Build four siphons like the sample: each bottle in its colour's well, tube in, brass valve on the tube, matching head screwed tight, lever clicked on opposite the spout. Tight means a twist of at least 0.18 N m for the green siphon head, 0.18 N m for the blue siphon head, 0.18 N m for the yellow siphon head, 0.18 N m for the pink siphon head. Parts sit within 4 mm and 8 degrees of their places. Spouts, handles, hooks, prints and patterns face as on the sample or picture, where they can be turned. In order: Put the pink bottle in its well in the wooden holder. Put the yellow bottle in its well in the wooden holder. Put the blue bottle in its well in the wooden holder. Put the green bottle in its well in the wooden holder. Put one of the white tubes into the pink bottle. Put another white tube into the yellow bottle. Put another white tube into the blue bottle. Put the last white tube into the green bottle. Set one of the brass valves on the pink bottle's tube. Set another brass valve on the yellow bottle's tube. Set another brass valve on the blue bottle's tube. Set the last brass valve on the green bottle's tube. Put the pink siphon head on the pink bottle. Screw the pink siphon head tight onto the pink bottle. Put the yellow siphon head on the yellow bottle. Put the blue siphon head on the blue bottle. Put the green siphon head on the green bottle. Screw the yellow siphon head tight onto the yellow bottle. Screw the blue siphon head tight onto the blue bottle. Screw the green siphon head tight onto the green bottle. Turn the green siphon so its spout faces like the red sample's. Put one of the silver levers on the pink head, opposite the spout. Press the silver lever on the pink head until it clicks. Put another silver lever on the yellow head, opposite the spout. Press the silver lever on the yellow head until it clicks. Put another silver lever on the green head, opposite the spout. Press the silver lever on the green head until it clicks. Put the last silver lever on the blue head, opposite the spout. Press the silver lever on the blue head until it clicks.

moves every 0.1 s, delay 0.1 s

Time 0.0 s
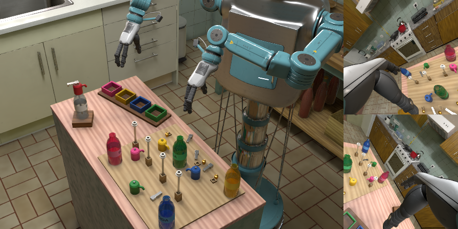C539 R460717613500600500444500417096t515488623i521606624m504606625e495625687 L521712538500600500555500583096t515512623i521394624m504394625e600676526

hold
R500503500e498507504 L500503500e499509501
R500509500e496520511 L500509500e497525502
R500517500e495533514 L500518500e496539503
R500524499e494539513 L499524500e495546504
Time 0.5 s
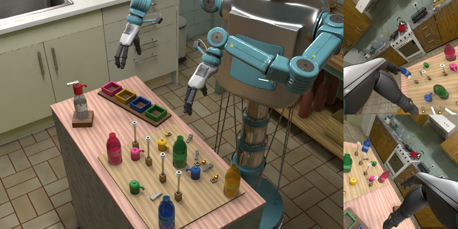C539 R460719613500600500444500417096t515488623i521606624m504606625e494629689 L521715538500600500555500583096t515512623i521394624m504394625e600680527

R500527499e493539510 L499527500e495547504
R500524500e495534507 L500525500e496541504
R500520500e498528505 L500520500e496534503
R500519500e499526504 L500518500e495533503
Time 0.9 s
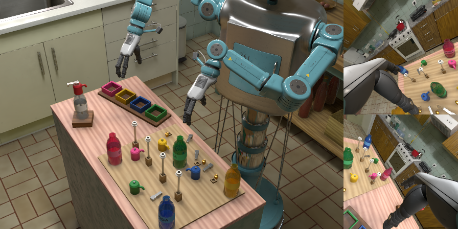C539 R460730613500600500444500417096t515488623i521606624m504606625e491645693 L521726538500600500555500583096t515512623i521394624m504394625e598699528

R500520500e499527504 L500520500e495536504
R500519500e500526504 L500519500e494537506
R500513500e503523504 L500514500e492534507
R500505501e503515504 Le493524507
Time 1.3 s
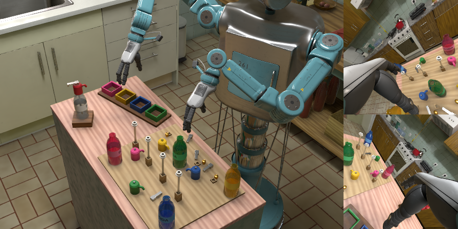C539 R460738613500600500444500417096t515488623i521606624m504606625e491657695 L521734538500600500555500583096t515512623i521394624m504394625e596715530

L500500501
hold
hold
hold
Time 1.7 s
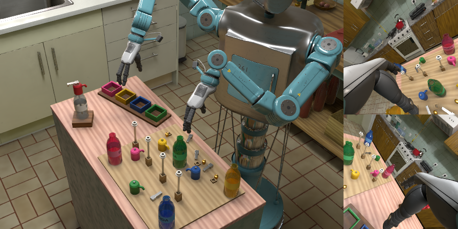C539 R460739613500600500444500417096t515488623i521606624m504606625e492660696 L521734538500600500555500583096t515512623i521394624m504394625e594720532

R500501499
B500497494
B499491484
B498484472
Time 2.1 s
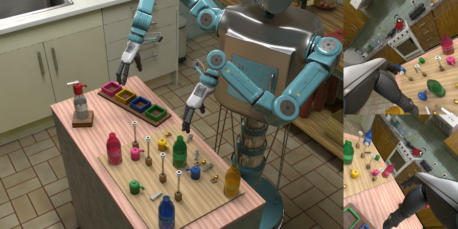C539 R459739615500600500443500418096t515488623i521606624m504606625e492660697 L519735539500600500556500583096t515512623i521394624m504394625e593720532

B497478462
B496473453
B496469444
B495465437
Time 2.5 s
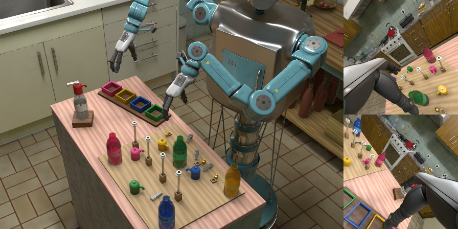C539 R451739640500600500433500426096t515488623i521606624m504606625e493660715 L501735558500600500566500575096t515512623i521394624m504394625e575720540

B494462431
L500500501 B493460427
B493458425
B493458425
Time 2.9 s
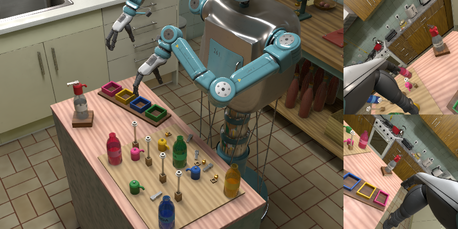C539 R444739685500600500419500442096t515488623i521606624m504606625e502660747 L475735593500600500581500558096t515512623i521394624m504394625e545720559

B493459426
B493460428
B494463433
B495467439
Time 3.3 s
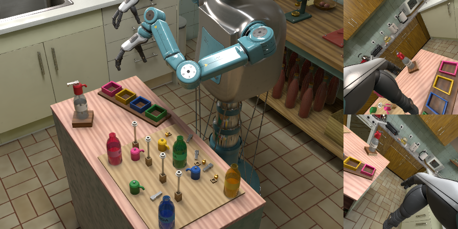C539 R448739732500600500407500462096t515488623i521606624m504606625e519660780 L457735636500600500592500538096t515512623i521394624m504394625e517720586

B496471446
B497475455
B498480465
B498486476
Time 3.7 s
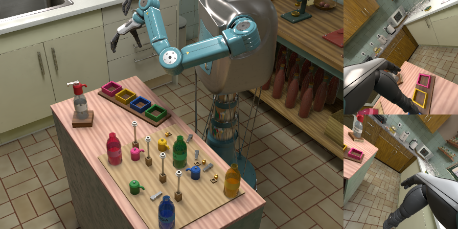C539 R456739760500600500403500476096t515488623i521606624m504606625e536660800 L451735664500600500597500525096t515512623i521394624m504394625e501720610

B499493487
hold
hold
hold
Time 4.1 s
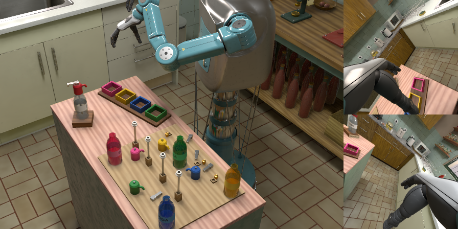C539 R460739769500600500402500481096t515488623i521606624m504606625e542660806 L450735673500600500598500520096t515512623i521394624m504394625e498720618

hold
hold
hold
hold
hold
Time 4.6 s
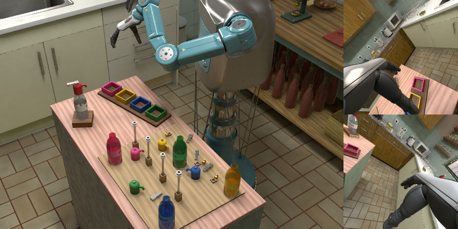C539 R460739769500600500402500481096t515488623i521606624m504606625e542660806 L450735673500600500598500520096t515512623i521394624m504394625e498720617

Li501500500
Li502500500m501500500
Lm502500500
Li502500500
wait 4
L500495490500502500500t500496501i500508501m500505500e499494487
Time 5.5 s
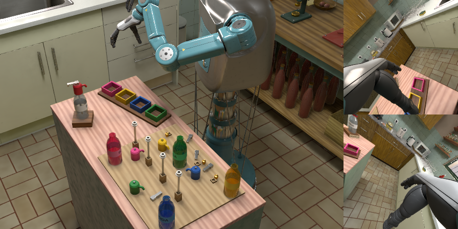C539 R460739769500600500402500481096t515488623i521606624m504606625e542660806 L450735673500600500598500520096t515512623i524395624m506394625e498720617

L499492478500504500500t500490501i500514501m500511500e499488472
L498496463500506500500t500488501i500514500m500512500e503485455
L498502453500508500500t500487500i500511500m500512500e510486442
L498506447500508500500t500488500i500512500m500512500e517493442
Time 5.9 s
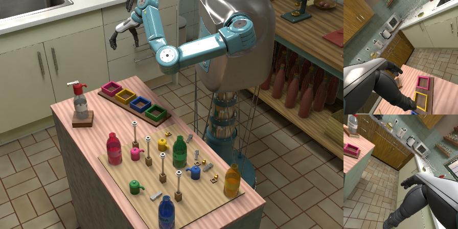C539 R460739769500600500402500481096t515488623i521606624m504606625e542660806 L450733662500600500599500513078t515501624i524410625m506405625e498717606

L498507446500508499500t500488500i500513500m500512500e523502448
L498508447500508499500t500488500i500512500m500512500e526506454
L498508447500509500500t500489500i500505500m500512500
L498509447500509500500t500492500i500504500m500505500
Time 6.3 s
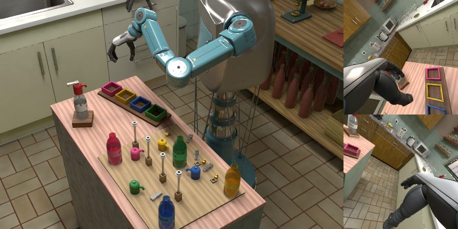C539 R460739769500600500402500481096t515488623i521606624m504606625e542660806 L449736639500600500600500501049t515486624i524424625m506420625e507716583

L498509447500508500500t500497500m500504500
L498508447500508500500t500498500
L498508447500508500500t500495499i500504499m500504499
L498508447500508500500t500499500i499500500m501501500
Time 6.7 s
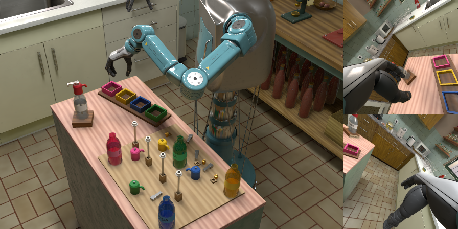C539 R460739769500600500402500481096t515488623i521606624m504606625e542660806 L448740616500600500599500488039t515481624i524427625m506426625e520718568

L497508446500508500500i500499500
L497508446500509500500
L498509447500509500500
L498509447500508500500
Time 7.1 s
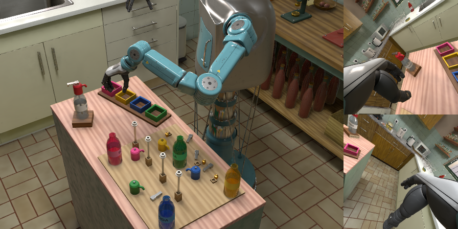C539 R460739769500600500402500481096t515488623i521606624m504606625e542660806 L447743593500600500597500475038t515480624i524427625m507427625e532717559

L498509447499508500500
L498508447499509500500
L498508447500509500500
L498510448500508500500
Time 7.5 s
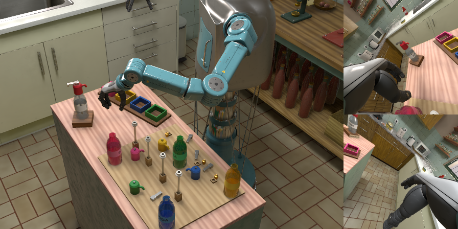C539 R460739769500600500402500481096t515488623i521606624m504606625e542660806 L446747570500600501593500463038t515480624i524427625m507427625e536716556

L498513451499508500500
L498517463499507500500
L499518476499505500500
L499512488499503500500
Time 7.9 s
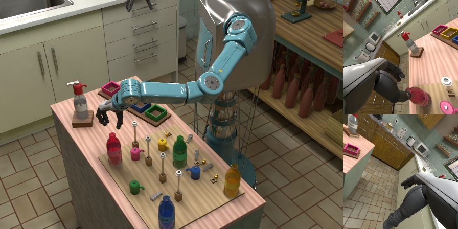C539 R460739769500600500402500481096t515488623i521606624m504606625e542660806 L445753552500600501588500453038t515480624i524427625m507427625e532715558

L500504496
hold
hold
L499508500
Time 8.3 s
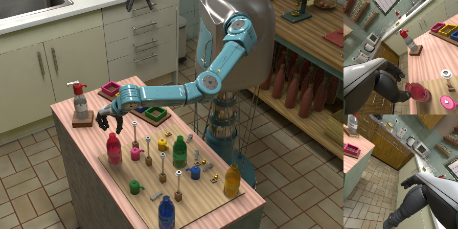C539 R460739769500600500402500481096t515488623i521606624m504606625e542660806 L445755550500600500588500452038t515480624i524427625m507427625e530715559

L499516500499500500500
L499519501
L500517500t500497500i500502500m500503500
L500511500t500495500i500504500m500505500
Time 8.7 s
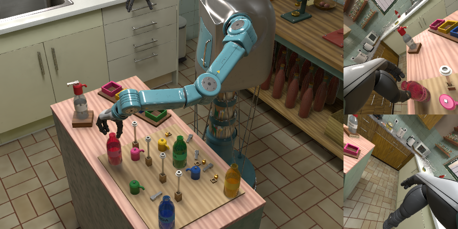C539 R460739769500600500402500481096t515488623i521606624m504606625e542660806 L444761550500600500588500452038t515480624i524427625m507427625e530717560

L500506500t500495500i500504500m500505500
Lt500495500i500504500m500505500
Lt500496500i500504500m500505500
Lt500496500i500504500m500505500
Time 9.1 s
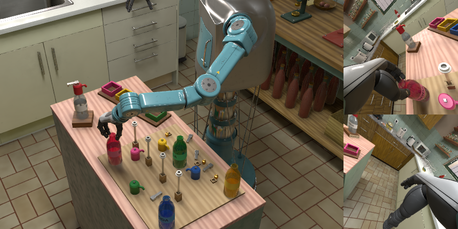C539 R460739769500600500402500481096t515488623i521606624m504606625e542660806 L444764550500600499588500452026t516474624i524432625m507433625e530719560

Lt500496500i500504500m500505500
Lt499500500i500505500m500505500
Li500505500m499500500
Li500505500
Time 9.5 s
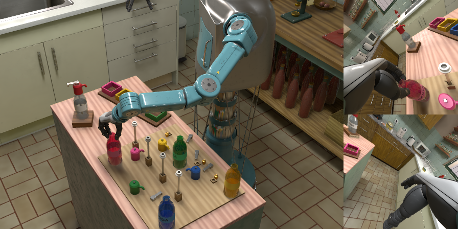C539 R460739769500600500402500481096t515488623i521606624m504606625e542660806 L444763550500600499588500452021t516472625i524436625m507437626e530719560

Lt500495499i499500500m500503499
Lt501490498i499501499m500505498
L500499500t501492498i499500499m500504499
L500492501500499500500t501492498i500502499m500504499
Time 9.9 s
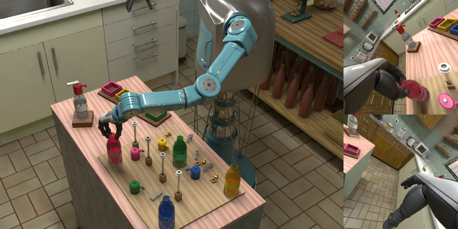C539 R460739769500600500402500481096t515488623i521606624m504606625e542660806 L444763550500600499588500452020t515472625i524437626m506438626e530719560

L499484504500498500500i500503499
L497482518500496500500i500504499m500505498
L496484533500493500500
L494489545500491500500t500492498i499504499m499506498
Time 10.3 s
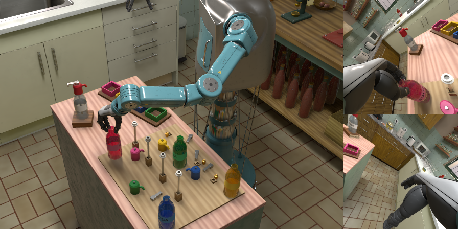C539 R460739769500600500402500481096t515488623i521606624m504606625e542660806 L444758555500600499590500456019t516471624i524437625m507438626e532718559

L493493551500490500500t500491498i499504499
L493495553501489500500e498503502
L492495553501489500500m500505498
L493495553501489500500t500490498
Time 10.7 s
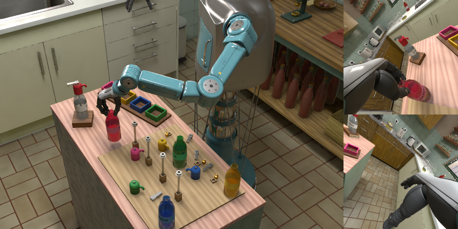C539 R460739769500600500402500481096t515488623i521606624m504606625e542660806 L441755574500600499595499468018t516471624i524437625m506438626e533720559

L493495554501490500500
L492495554500490500500
L492495554500489500500
L493495554500489500500
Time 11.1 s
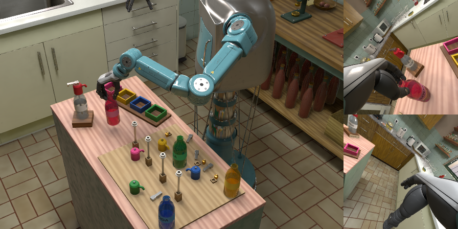C539 R460739769500600500402500481096t515488623i521606624m504606625e542660806 L438753600500600499599499485018t516471625i524437625m506438626e526722564

L493495553501489500500
L493495553501489500500
L492495553500489500500
L492495553500490500500e472496538
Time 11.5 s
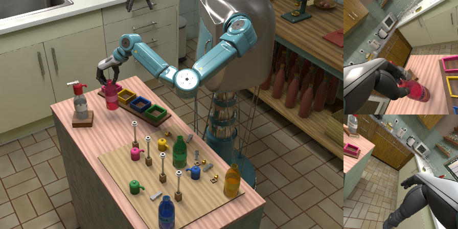C539 R460739769500600500402500481096t515488623i521606624m504606625e542660806 L435750623500600500600500501018t516471625i524437625m506438626e515724576

L493495554500490500500e474494541
L493495553500490501500e476494545
L493495553500489501500e478493549
L493498553500489500500e481492551
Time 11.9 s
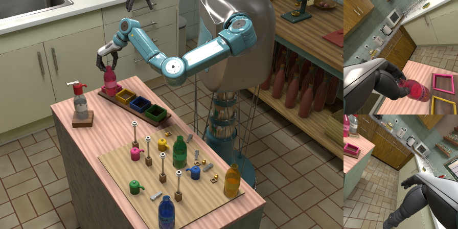C539 R460739769500600500402500481096t515488623i521606624m504606625e541660806 L432748646500600500599500517018t516471625i524437625m506438626e503722594

L493501551500490500500e485491551
L495507538500492500500e491492538
L497511524500495501500e495493523
L499509511500497501500e498497510
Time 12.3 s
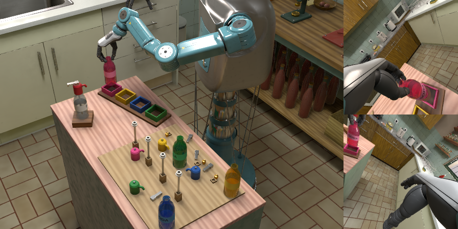C539 R460739769500600500402500481096t515488623i521606624m504606625e541660806 L429750665501600499595500530018t516471625i524437625m506438626e497718614

hold
hold
Lt499491498
L500501500
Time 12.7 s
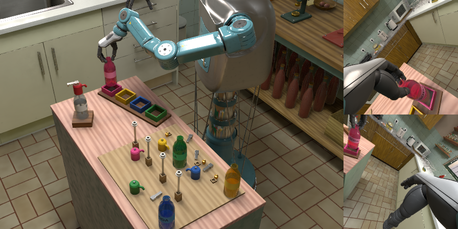C539 R460739769500600500402500481096t515488623i521606624m504606625e542660806 L429751666500600499595500532018t516471625i524437625m506438626e497717617

L499507499e500498497
L499512499500501499500e500497495
L500512499e500499496
L500510500
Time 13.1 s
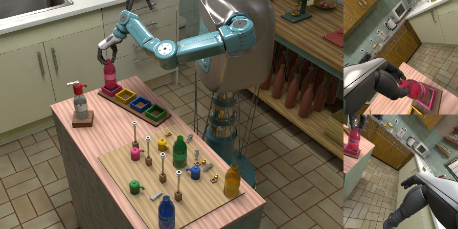C539 R460739769500600500402500481096t515488623i521606624m504606625e542660806 L429754666500600499595500532018t515471625i524437625m506438626e497717616

L500509500
L500509500
L500509500
L500508500
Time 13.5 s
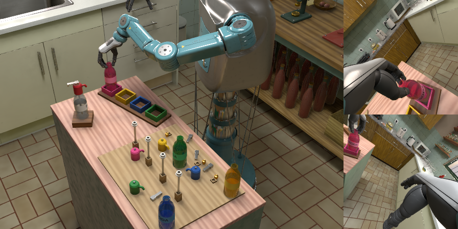C539 R460739769500600500402500481096t515488623i521606624m504606625e542660806 L429759666501600500595500531018t515471625i524437625m506438626e497718616

L500508500
L500508500
hold
hold
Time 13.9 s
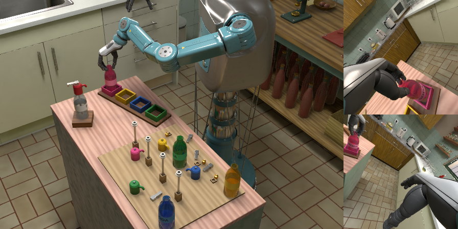C539 R460739769500600500402500481096t515488623i521606624m504606625e542660806 L429762666501600499595500531018t515471625i524437625m506438626e498720616

L500500500
hold
Lt500493498i500503499
L500500500500501500500t500498500i500501500m500502500
Lt500501500i500499500m500499500
Lt500501500i500498500m500498500
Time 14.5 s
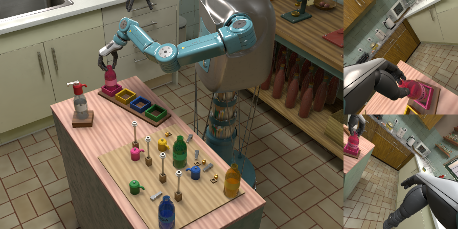C539 R460739769500600500402500481096t515488623i521606624m504606625e542660806 L429762666501600500595500531020t515472625i524437625m506438626e498720616

L500500500500499500500t500501500i500498500m500498500
Lt500502500i500497500m500497500
L500499500t500505500i500494500m500493500
L501489500t500507499i500492500m500491499
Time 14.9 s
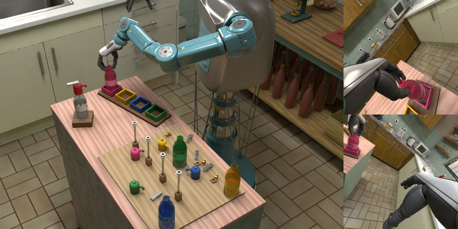C539 R460739769500600500402500481096t515488623i521606624m504606625e542660806 L429762666501600500595500531025t515474625i524434625m506435626e498720616

L502479498500501500500
L509479488500504500500t500502500
L518485477500507500500
L527491466500509500500e512504450
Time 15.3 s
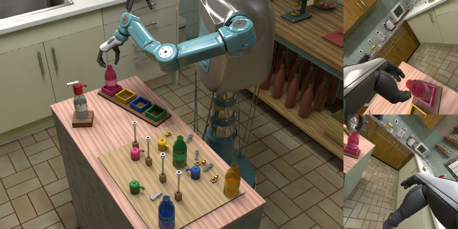C539 R460739769500600500402500481096t515488623i521606624m504606625e542660806 L431755663500600499596500528038t515480624i524427625m506427625e497718612

L532496460500511500500e519505443
L535499457500512499500e525505442
L535499457500512499500
L535499457500512499500
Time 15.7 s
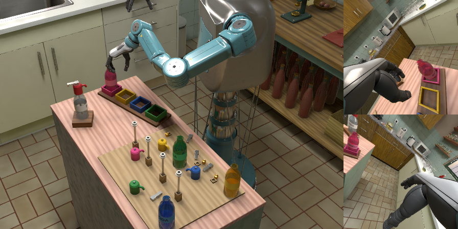C539 R460739769500600500402500481096t515488623i521606624m504606625e542660806 L445753646500600500599501512038t515480625i524427625m506427625e505720590

L535500457500512499500
L535500457500512499500
L535500457500512499500
L535499457500512499500e552486458
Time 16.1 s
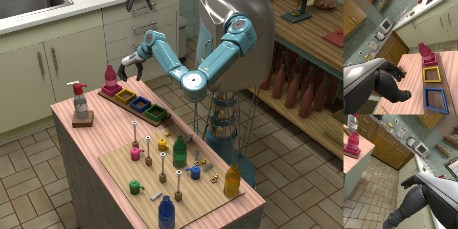C539 R460739769500600500402500481096t515488623i521606624m504606625e542660805 L460753627500600500600500494038t515480625i524427625m506427625e521721568

L534499457500512499500e555481463
L534499457500512499500
L534499457500511499500
L534499457500511499500
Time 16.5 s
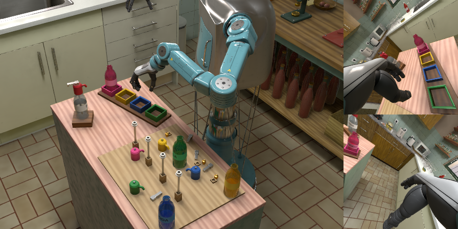C539 R460739769500600500402500481096t515488623i521606624m504606625e542660806 L475752609500600499597500476038t515480625i524427625m506427625e545714551

L534499457500512500500
L535499457500512500500
L535499457500512499500
L534499457500512499500
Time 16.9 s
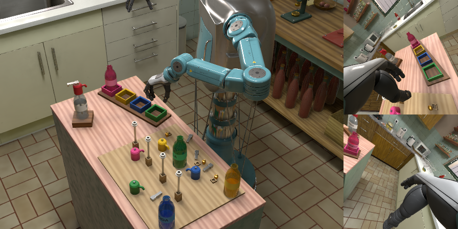C539 R460739769500600500402500481096t515488623i521606624m504606625e542660806 L490752590500600499591500460038t515480625i524427625m506427625e572701545

L534500457500511500500
L534499457500512500500
L535499457500512499500e530486510
L535499458500512499500e526492510
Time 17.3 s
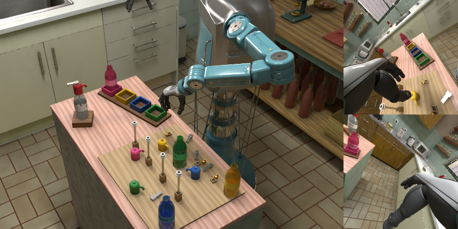C539 R460739769500600500402500481096t515488623i521606624m504606625e542660806 L504751571500600499583500445038t515480625i524427625m506427625e590687549

L534499458500513500500
L534500458500513499500
L534499458500512500500
L535499458500512500500
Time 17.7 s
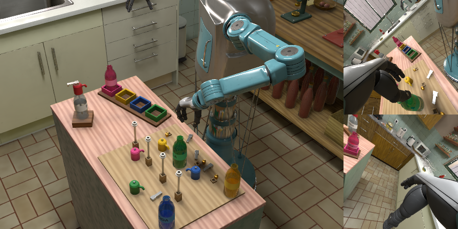C539 R460739769500600500402500481096t515488623i521606624m504606625e542660805 L519751553500600500572500431038t515480625i524427625m506427625e599685552

L535499457499513499500
L534499457499513499500
L533500458499512499500
L534500458499512499500
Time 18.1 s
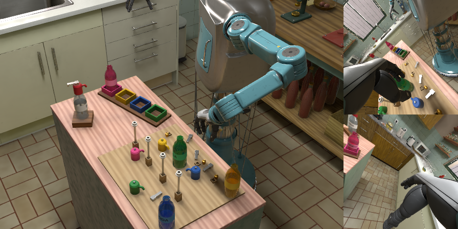C539 R460739769500600500402500481096t515488623i521606624m504606625e542660805 L534750535499600500559500419038t515480625i524427625m506427625e601686553

L534500457499512499500
L534502457499512499500
L532505459499512499500
L524511469500510499500
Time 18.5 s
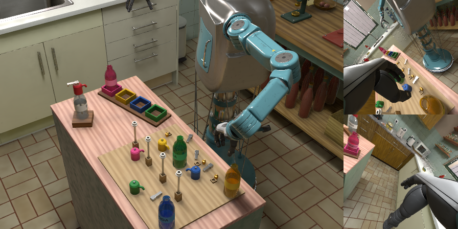C539 R460739769500600500402500481096t515488623i521606624m504606625e542660805 L548751516499600500544500410038t515480625i524427625m506427625e595689550

L515515481500507498500
L507511491499504498500
L502504497499502499500
hold
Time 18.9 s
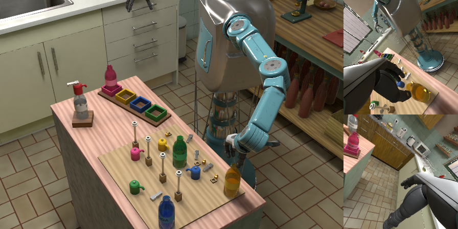C539 R460739769500600500402500481096t515488623i521606624m504606625e542660805 L554755509500600500536500407038t515480625i524427625m506427625e586694547

hold
L500509499
L501516499
L501519500
